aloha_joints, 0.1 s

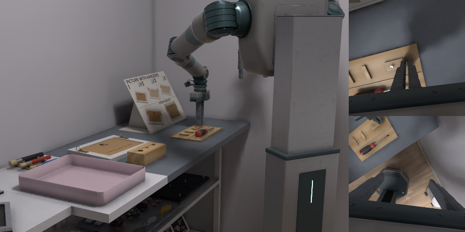R joints 127 27 -143 125 104 -46 77, 489 -182 296, 0 0 -100, 0 -100 0, 128. L joints 73 0 -108 48 -91 66 -97, 701 -5 34, -1 0 -100, 55 -84 0, 7. Torso joints 872. Base. Camera -1403 1071 580, 89 -40 -21, -40 -91 0
[1.280, 0.009, -1.883, 0.839, -1.585, 1.145, -1.686, 0.06, 2.225, 0.468, -2.493, 2.185, 1.814, -0.802, 1.341, 1.00, 0.872, 0.000, 0.000, 0.000]

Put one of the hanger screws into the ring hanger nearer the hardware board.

[1.293, 0.019, -1.882, 0.865, -1.584, 1.152, -1.673, 0.00, 2.225, 0.468, -2.493, 2.185, 1.814, -0.802, 1.342, 1.00, 0.872, 0.000, 0.000, 0.000]
